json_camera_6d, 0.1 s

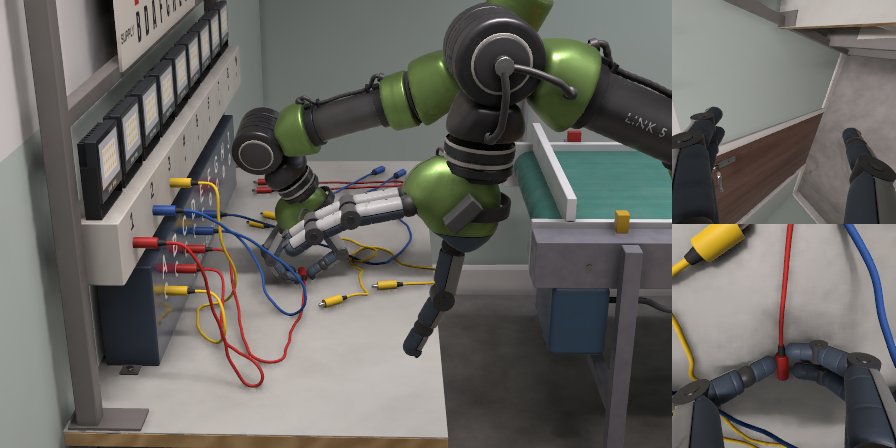R -53 84 1544, -7 90 42, -98 1 -18, 11, tips 0 -15 128, 12 10 131, -12 15 131. L 21 58 897, -70 68 22, 71 64 29, 126, tips 0 75 145, 12 -74 147, -12 -74 147. Base. Camera 645, -2 -93 -37
{"right": {"position": [-0.053, 0.084, 1.544], "rotation": [0.170, 0.427, -0.888, -0.983, 0.008, -0.184], "gripper": 0.011, "thumb": [0.000, -0.015, 0.128], "index": [0.012, 0.010, 0.131], "middle": [-0.012, 0.015, 0.131]}, "left": {"position": [0.021, 0.058, 0.897], "rotation": [-0.057, -0.365, 0.929, 0.710, 0.640, 0.295], "gripper": 0.126, "thumb": [0.000, 0.075, 0.145], "index": [0.012, -0.074, 0.147], "middle": [-0.012, -0.074, 0.147]}, "base": [0.000, 0.000, 0.000]}

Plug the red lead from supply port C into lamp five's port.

{"right": {"position": [-0.055, 0.090, 1.545], "rotation": [0.169, 0.427, -0.888, -0.982, -0.001, -0.187], "gripper": 0.005, "thumb": [0.000, -0.011, 0.127], "index": [0.012, 0.006, 0.129], "middle": [-0.012, 0.009, 0.129]}, "left": {"position": [0.020, 0.058, 0.897], "rotation": [-0.057, -0.365, 0.929, 0.712, 0.638, 0.294], "gripper": 0.126, "thumb": [0.000, 0.075, 0.145], "index": [0.012, -0.074, 0.147], "middle": [-0.012, -0.074, 0.147]}, "base": [0.000, 0.000, 0.000]}
